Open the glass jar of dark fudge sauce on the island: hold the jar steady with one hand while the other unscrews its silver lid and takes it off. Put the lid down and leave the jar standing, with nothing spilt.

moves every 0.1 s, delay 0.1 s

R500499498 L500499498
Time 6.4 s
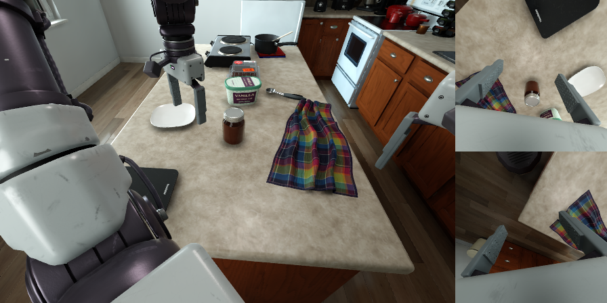C543 R570558302500600500435500576104e579487241 L475572373500600500435500576104e434487326

R499501499500499500500 L500500499500503499500
R497502500500498500500 L501502501501509497500
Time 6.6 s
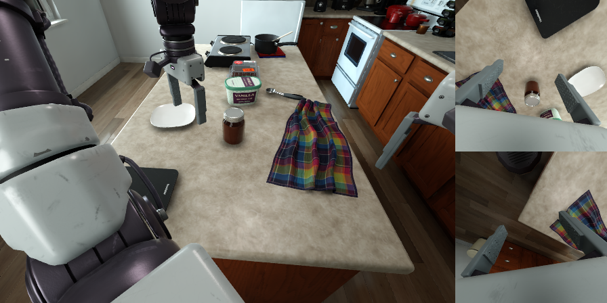C543 R571558302500600500435500576104e579487241 L475572373500600500436500576104e434487326

R495504501500498500500e496500503 L502506505502520494500
R495504502500498500500 L504510509503531491500
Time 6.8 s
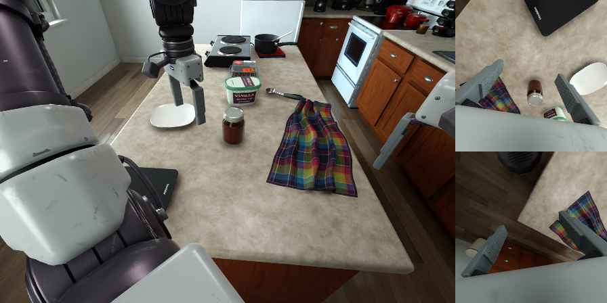C543 R570559303500600500434500575104e579487241 L475573373503600500442501582104e433488326

R493505503500496500500 L506514512506541488500
R491508506501494500500 L507516514509547486500
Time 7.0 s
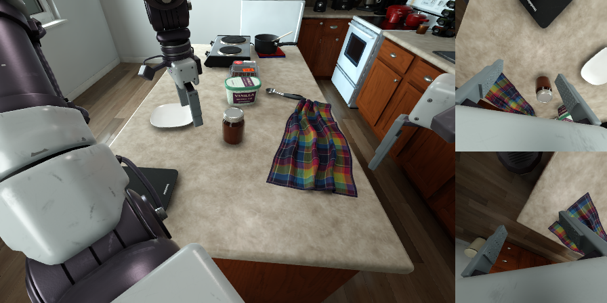C543 R569560303500600500433500574104e578487242 L476575376510600501464503593104e430490327

R488511507501492500500 L507517515513548485500
R487512508500492500500 L508517515516548484500
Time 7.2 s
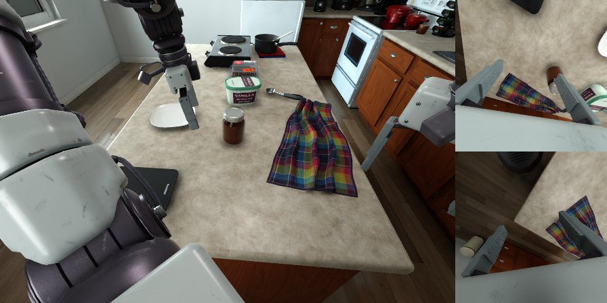C543 R567562305500600500429500571104e578488243 L478579379521598502497498600104e425495328

R487513509500491500500 L509517515520547484500e473530502
R486515510500490500500 L509517516524545485500
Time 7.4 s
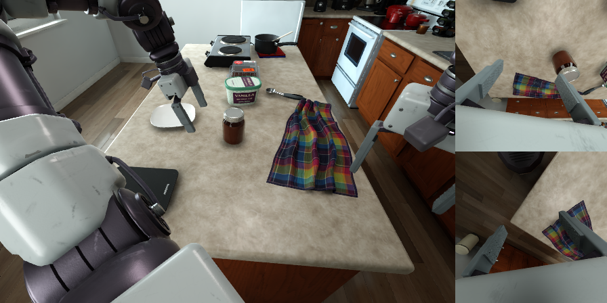C543 R564565307500600500425500567104e577489245 L479582382533594505529485595104e419501329

R484516510500490500500 L509517516527543485500
R484516511500490500500 L509517516530541485500
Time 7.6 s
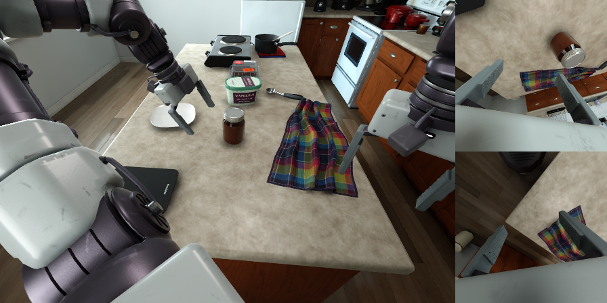C543 R561568309500600500421500561104e576490248 L481586386545589508553466577104e413507328

R484515511501489500500 L508518517535538486500
R484515511501489500500 L508518517538535487500
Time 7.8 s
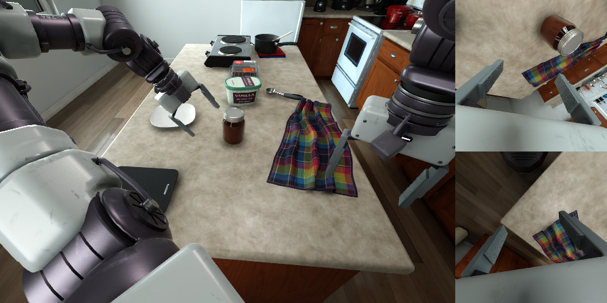C543 R558571312500600500416500555104e574492251 L483590390558581511567445550104e408514328

R484516510500489500500 L508519516542531489500
R484516511500490500500 L508519517545527491500
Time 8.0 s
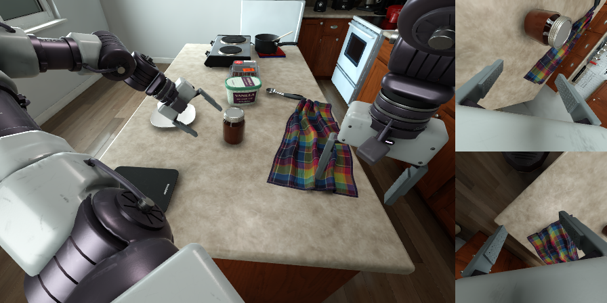C543 R555574314500600500412500548104e573494254 L485594393568571517569430517104e405520328

R485515511501490500500 L507519517547523493500
R486513510501491500500 L507519517548518495500
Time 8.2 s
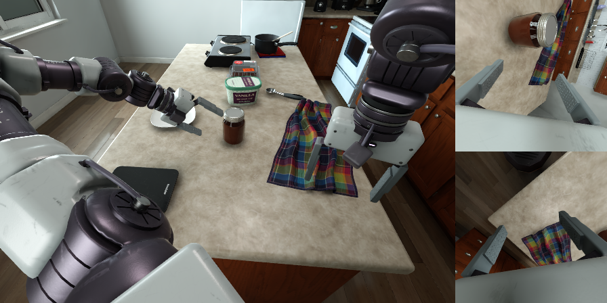C543 R552578317500600500409500542104e571496257 L487598397576560525564426481104e402525328

R488512508500492500500 L506520516550513498500
R488511508500492500500e486506511 L506521514551509501500
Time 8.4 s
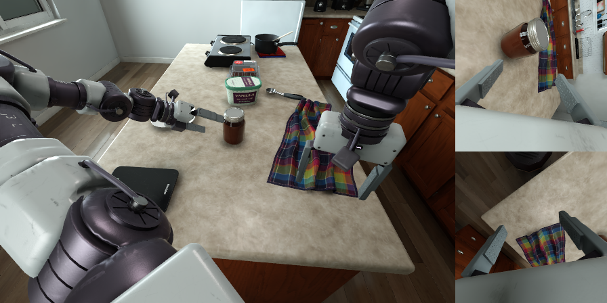C543 R549581319500600500407500536104e569498259 L489602401582547534558436450104e402531329

R490510506500493500500e488505509 L504520513549504504500
R494506504501495500500e492504507 L504518511545500506500
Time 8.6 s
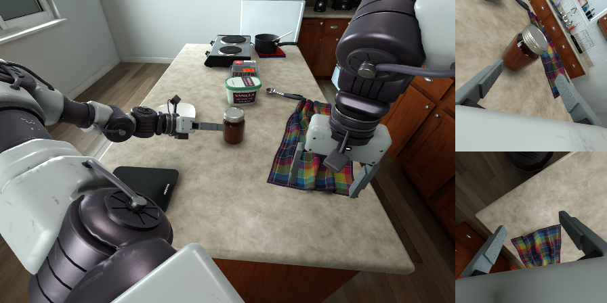C543 R547583321500600500405500531104e567499262 L490607404583535543555459427104e403537333

R495504502501497500500 L503514507535498506500
R496503501500498500500 L503509503524498505500
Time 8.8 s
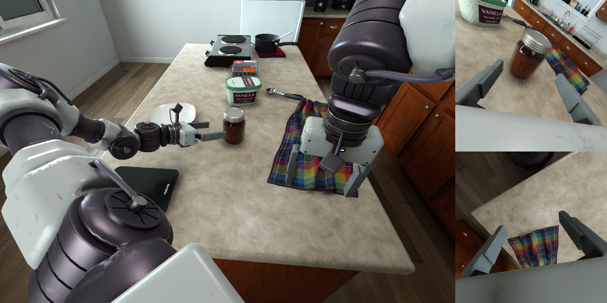C543 R546584322500600500404500528104e565500263 L490611406582524553557484419104e406543337

R497502500500498500500 L501504501514498503500
hold
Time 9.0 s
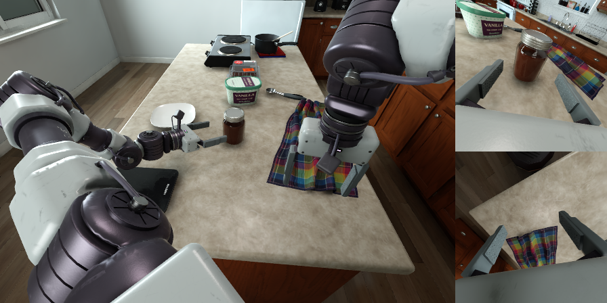C543 R545585323500600500404500526104e564500263 L491613407580519557558498419104e408548340

R499500498
hold
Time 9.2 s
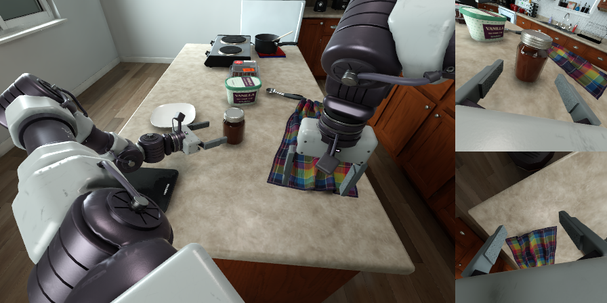C543 R545585323500600500403500525104e564500264 L491613407580517558559500419104e409549341

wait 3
R500499497 L500497498
R500499496
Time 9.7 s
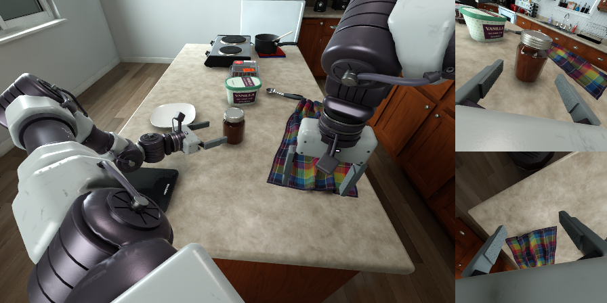C543 R545585323500600500403500526104e564500264 L491613407580517558559500419104e409549341

hold
hold
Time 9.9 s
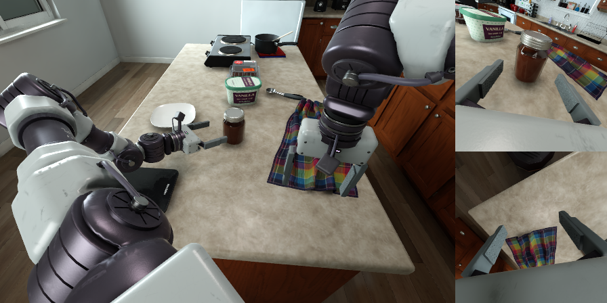C543 R545585323500600500403500526104e565500263 L491613407580517558559500419104e409549341

hold
L507500504
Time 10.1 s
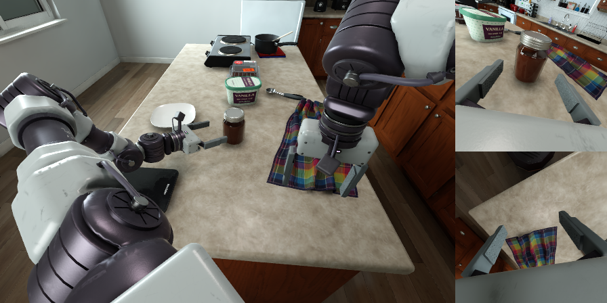C543 R545585322500600500403500526104e565500263 L491613407580517558559500419104e409549341

L515501510
L526503518
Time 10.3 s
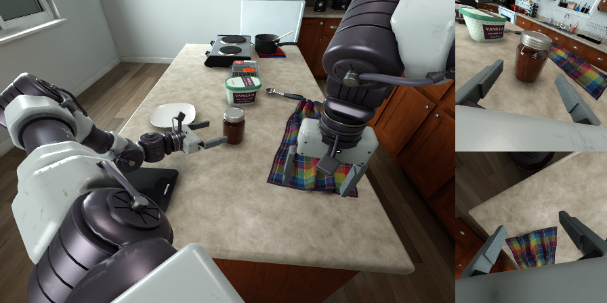C543 R545585323500600500403500526104e565500264 L492613408580517558559500419104e409550341

L532505523
L532506522
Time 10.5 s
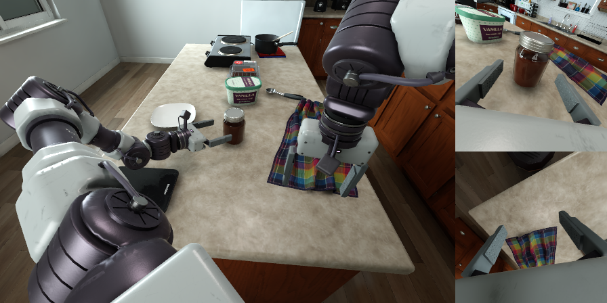C543 R545585323500600500403500526104e565500264 L496613412580517558559500419104e412552343

L527505519
L520503514
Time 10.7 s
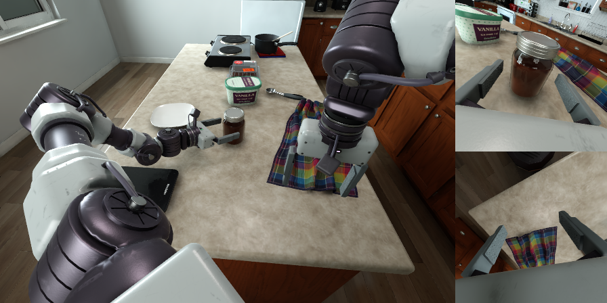C543 R545585323500600500403500526104e564500263 L503615416580517558558500419104e415557346

L514501509500500500460
L508500504500500500460
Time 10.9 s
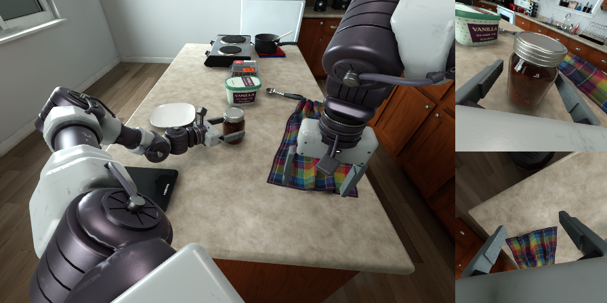C543 R545585322500600500403500526104e564500263 L508616420580517558558500419104e418559348

L504499501500500500460
L501499499500500500460
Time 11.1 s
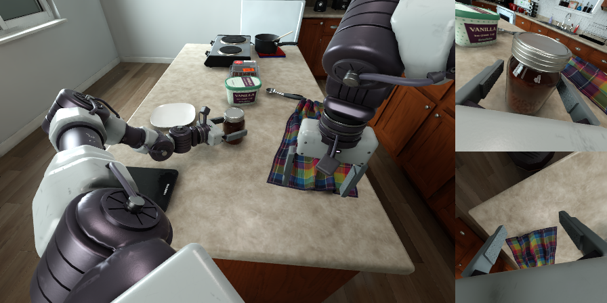C543 R544585322500600500403500526104e564500263 L510616421580517557558500419099e419561349

L500499498500500500460
L499499498500500500460
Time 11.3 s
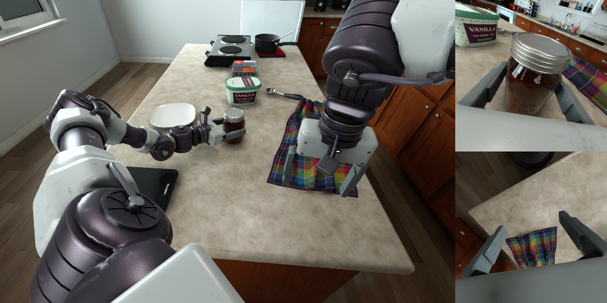C543 R545585322500600500403500526104e564500263 L510616422580517557558500419082e420561349

L499499498500500500490
L500499498500500500490
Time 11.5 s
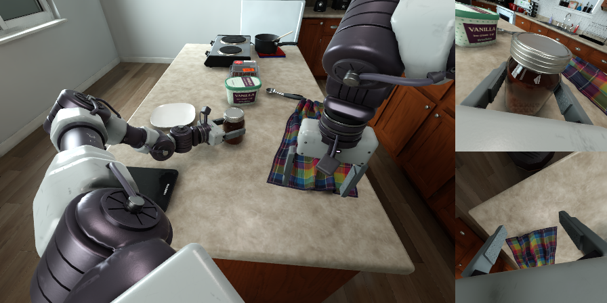C543 R545585322500600500403500526104e564500263 L510616422580517557558500419082e420561349

L500499498500500500490
hold
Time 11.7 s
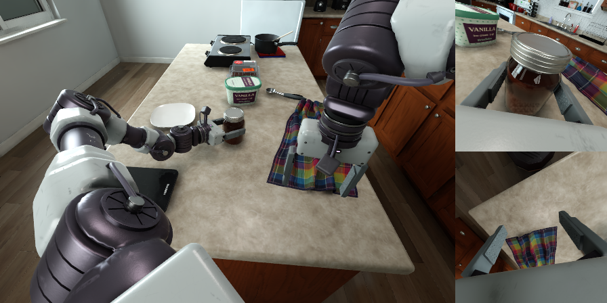C543 R545585322500600500403500526104e564500263 L510616422580517557558500419082e420561349

hold
R500499498
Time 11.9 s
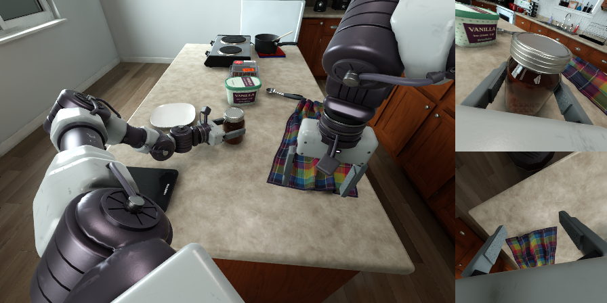C543 R545585322500600500403500526104e564500263 L510616422580517557558500419082e420561349

hold
hold
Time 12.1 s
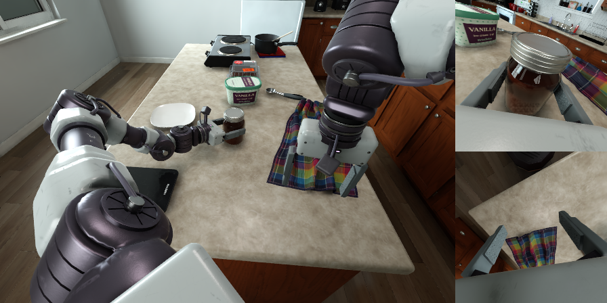C543 R545585322500600500403500526104e564500263 L510616422580517557558500419082e420561349

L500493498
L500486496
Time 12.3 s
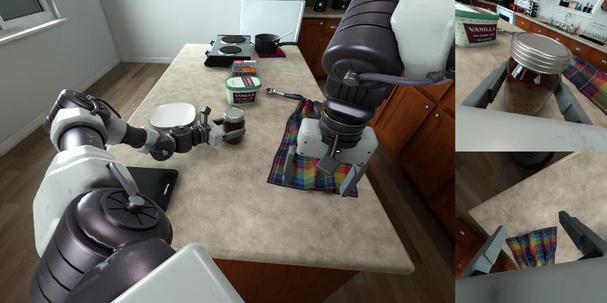C543 R545585322500600500403500526104e564500263 L510616422580517557558500419082e420561349

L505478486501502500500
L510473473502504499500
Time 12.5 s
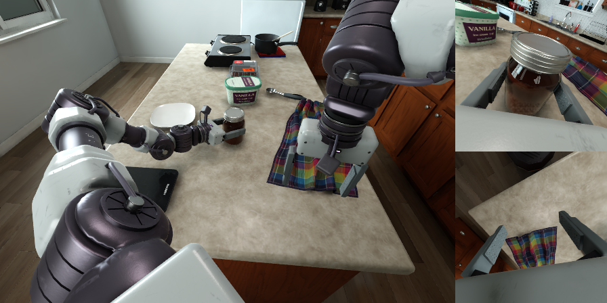C543 R545585322500600500403500526104e564500263 L510616421580518557558499419082e419560348

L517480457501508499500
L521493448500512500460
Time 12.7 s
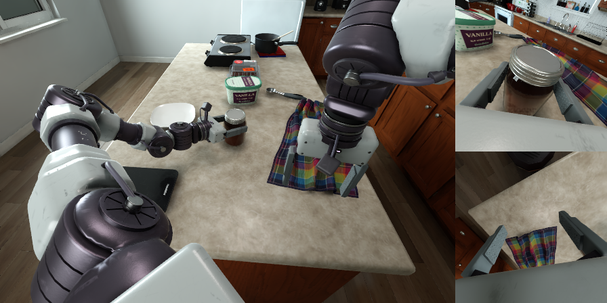C543 R545585322500600500403500526104e565500263 L512610417581517556556500417084e416557346

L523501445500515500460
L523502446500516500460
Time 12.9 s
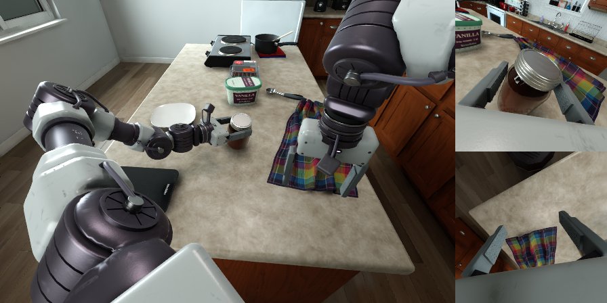C543 R545585322500600500403500526104e565500263 L516608407585517549550500413085e415555346

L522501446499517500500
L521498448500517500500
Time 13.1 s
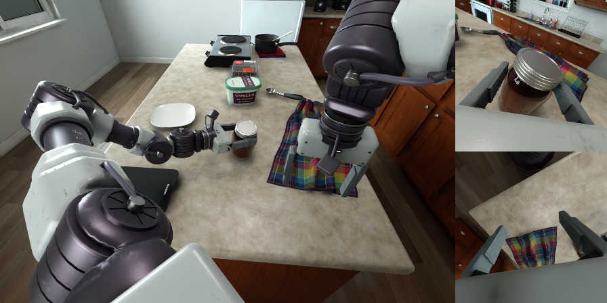C543 R545585322500600500403500526104e564500263 L521609396590517540540500409084e415555346

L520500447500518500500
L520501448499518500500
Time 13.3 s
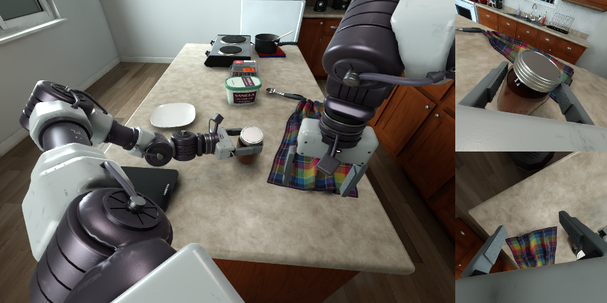C543 R545585322500600500403500526104e565500263 L525608386594517529530501404085e414554345

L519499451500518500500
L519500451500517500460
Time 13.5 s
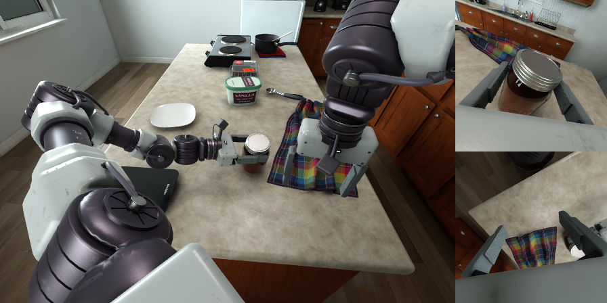C543 R545585322500600500403500526104e565500263 L529609376597517517517500402083e415555346

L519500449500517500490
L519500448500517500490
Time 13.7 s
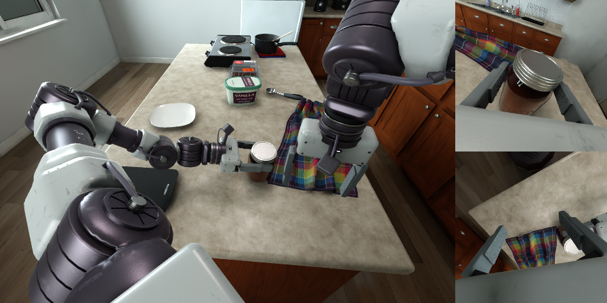C543 R545585322500600500403500526104e564500263 L533609367598517505505500400082e416556346

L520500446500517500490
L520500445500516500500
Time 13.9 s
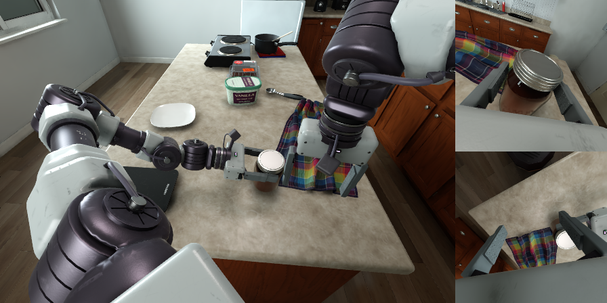C543 R545585322500600500403500526104e564500263 L536609357598517494493500400082e417557347

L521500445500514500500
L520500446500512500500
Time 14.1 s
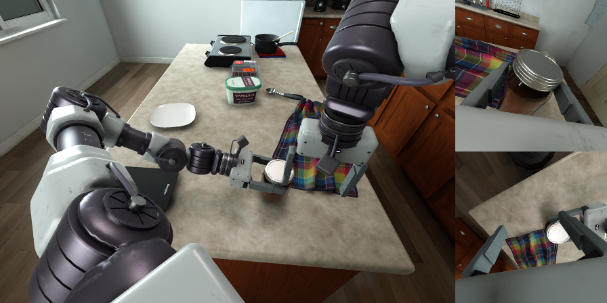C543 R545585323500600500403500526104e564500263 L541609346597517482482500402082e419560349

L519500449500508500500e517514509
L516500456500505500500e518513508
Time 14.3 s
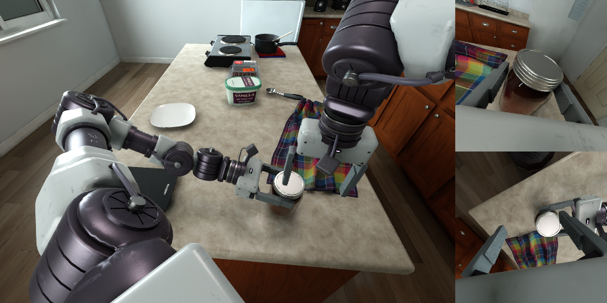C543 R545585323500600500403500526104e564500263 L545609335595517474473500404082e422563350

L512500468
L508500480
